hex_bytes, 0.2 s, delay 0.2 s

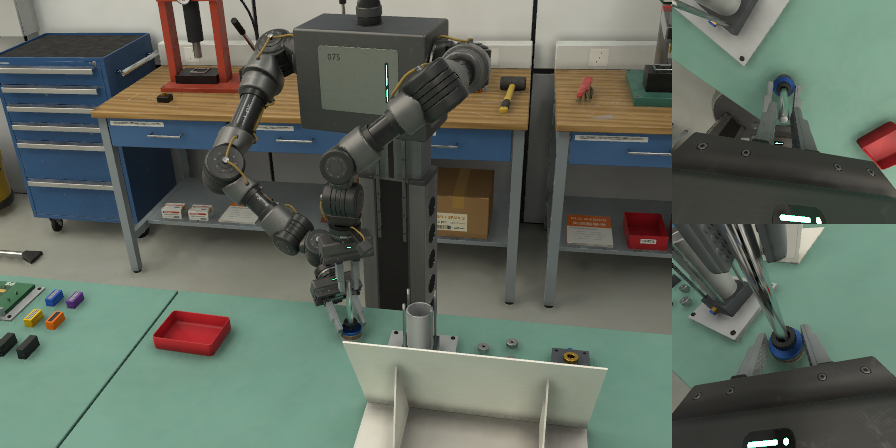R -27 984 1375, 31 50 -81, -93 0 -36, 46. L -26 877 1373, 0 100 0, -97 0 -26, 20. Camera 1018, -3 47 88, 100 6 0

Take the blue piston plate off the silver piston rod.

8598017CE800800800AC17F67FA773800800800BEB
